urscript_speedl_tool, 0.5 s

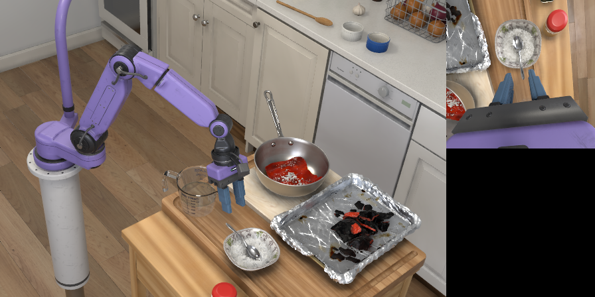R 90 1154 1202, 20 95 -25, -78 0 -63, 34. Camera 1324, 3 63 78, 100 -6 0

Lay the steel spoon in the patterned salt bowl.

speedl(in_tool([0.001, 0.002, -0.093, 0.02, 0.18, 0.00]), a=5)
rq_move(164)
